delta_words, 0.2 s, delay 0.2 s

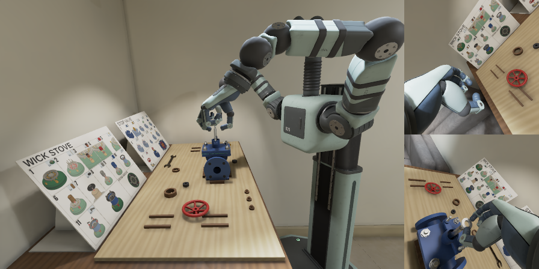R 42 173 872, 6 97 -22, -89 -4 -45, 9, tips 14 23 91, 15 53 92, 5 37 57, -8 35 50. L 28 119 496, 1 100 0, 100 -1 0, 11, tips 14 -22 91, 14 -57 92, 5 -36 62, -8 -34 55. Base. Camera 417, -2 24 97, 100 6 0

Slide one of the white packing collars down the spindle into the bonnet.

R down 9 tipaway 0 close 4t500502499i500497499m500500499r500500499 L left 1 tipaway 0 open 1t500501500i500500500m500500500r500500500 B500500500
